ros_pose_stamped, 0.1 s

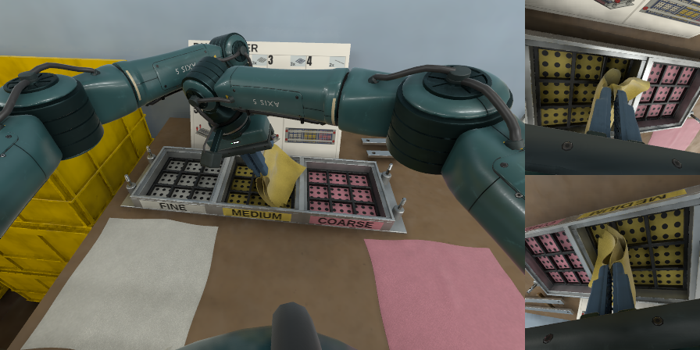R 508 52 109, 15 -36 -92, 8 93 -35, 4. L 605 47 110, -2 -36 -93, -3 -93 36, 6. Base. Head 6 43. Camera 112 8 464, 73 7 -68, 10 -100 0
right_pose: {position: {x: 0.5076, y: 0.0515, z: 0.1090}, orientation: {x: 0.027, y: 0.980, z: -0.182, w: 0.079}}
right_gripper: {position: 0.0039}
left_pose: {position: {x: 0.6046, y: 0.0470, z: 0.1098}, orientation: {x: 0.983, y: -0.018, z: -0.009, w: 0.182}}
left_gripper: {position: 0.0061}
base: {forward: 0.0000, left: 0.0000, turn_left: 0.000}
head: {pan: 0.099, tilt: 0.751}

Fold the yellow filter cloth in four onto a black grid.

right_pose: {position: {x: 0.5082, y: 0.0565, z: 0.1070}, orientation: {x: 0.027, y: 0.981, z: -0.177, w: 0.079}}
right_gripper: {position: 0.0063}
left_pose: {position: {x: 0.6051, y: 0.0521, z: 0.1078}, orientation: {x: 0.983, y: -0.018, z: -0.008, w: 0.182}}
left_gripper: {position: 0.0069}
base: {forward: 0.0000, left: 0.0001, turn_left: 0.000}
